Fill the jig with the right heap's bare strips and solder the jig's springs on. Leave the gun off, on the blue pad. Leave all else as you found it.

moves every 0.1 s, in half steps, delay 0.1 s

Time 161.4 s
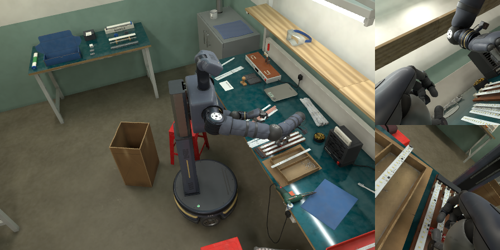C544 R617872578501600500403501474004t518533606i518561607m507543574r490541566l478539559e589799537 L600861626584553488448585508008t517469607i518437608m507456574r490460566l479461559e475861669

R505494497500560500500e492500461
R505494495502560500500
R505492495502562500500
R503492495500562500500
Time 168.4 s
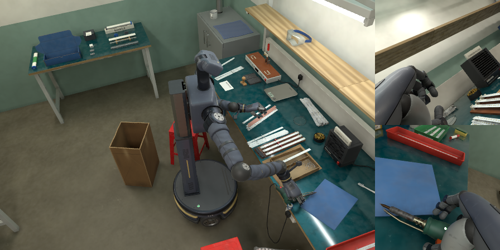C544 R620875481533594506527497404051t515514625i524580625m506580625r490540567l478539559e536792468 L596849626579557477445582517008t517469607i518437608m507456574r490460566l479461559e485855693

hold
hold
Rt500505500i500496500m500496500
Ri500495500m500495500
Rt500505500i500495500m500495500
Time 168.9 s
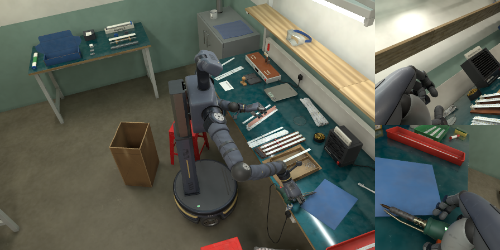C544 R620875481533594506527497404047t515516625i524578626m506578625r490540567l478539559e536792468 L596849626579557477445582517008t517469607i518437608m507456574r490460566l479461559e485855693

Rt500505500i500495500m500495500
Rt500504500i500495500m500495500
Rt500504500i500495500m500495500
Rt500505500i500495500m500495500
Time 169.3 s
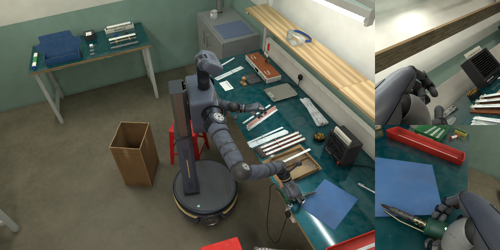C544 R620875481533594506527497404035t515522625i524572626m506572625r490540567l478539559e536792468 L596849626579557477445582517008t517469607i518437608m507456574r490460566l479461559e485855693

Rt500505500i500494500m500495500
Rt500505500i500494500m500501500
Rt500502499i500499499m500499499
Rt501516496i499494498m500492497r500500498l501500499
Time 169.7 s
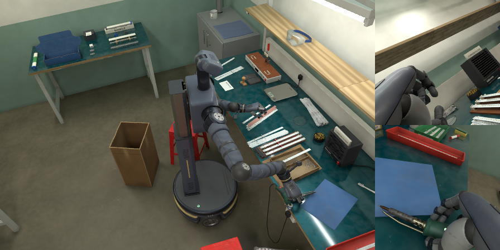C544 R620875481533594506527497404029t515524625i524567626m506570626r490540567l478539559e536792468 L596849626579557477445582517008t517469607i518437608m507456574r490460566l479461559e485855693

Rt503530490i498486496m499485495r500500497l501500497
Rt504538484i497481494m499481493r500500497
Rr500500497l500500497
Rt504537484i498481493m499481492r500500497
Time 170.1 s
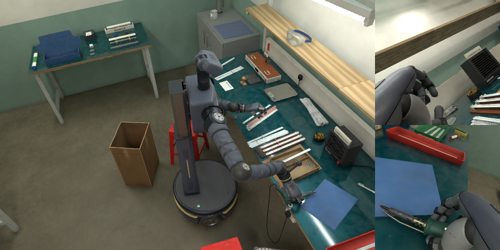C544 R620875481533594507527497404025t515527624i523566625m506569625r490540563l479540557e536792468 L596849626579557477445582517008t517469607i518437608m507456574r490460566l479461559e485855693

Rr500500497l500501498
Rr500500497l501501498
hold
Rr500501497l500501498
hold
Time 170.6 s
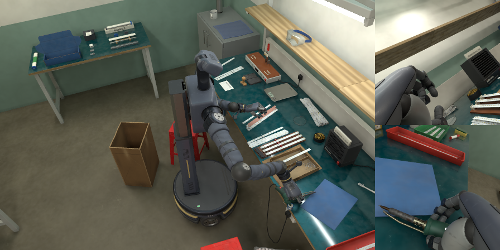C544 R620875481533594506527497404025t515527624i524566625m505569625r490540560l479541554e536792468 L596849626579557477445582517008t517469607i518437608m507456574r490460566l479461559e485855693

hold
Rr500501499l500501499
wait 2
Rr499501499l500500499
Li500499502
Lt501506508i498492510
Lt501517516i497476517
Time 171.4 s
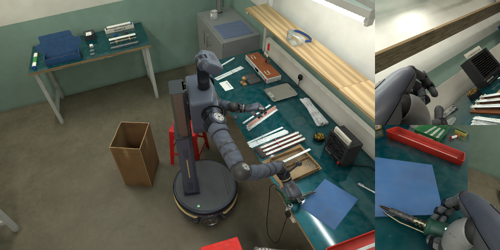C544 R620875481533594507527497404025t515527624i524566625m505569625r490542556l478542551e536792468 L596849626579557477445582517008t517469607i518437608m507456574r490460566l479461559e485855693

Lt500532516i498468514
Lt499532508i500469504
Lt499523501
Lt498512498i500492498
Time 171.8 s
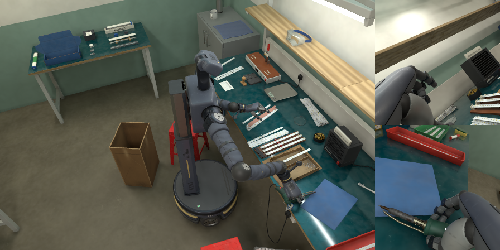C544 R620875481533594507527497404025t515527624i524566625m505569625r490542556l478542551e536792468 L596849626579557477445582517055t517500625i515402626m507456574r490460566l479461559e485855693

hold
Li500499500
Lt499501500
hold
Le507498508
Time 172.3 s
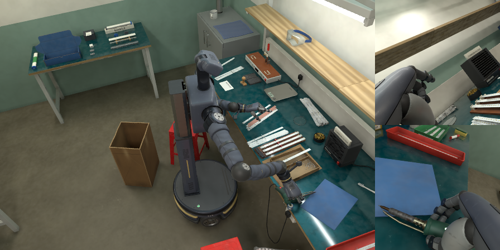C544 R620875481533594507527497404025t515527624i524566625m505569625r490542556l478542551e536792468 L596849626579557477445582517072t515512623i515394624m507456574r490460566l479461559e485855693

Le521488525
Le536480543
Le545474549
Le549470548
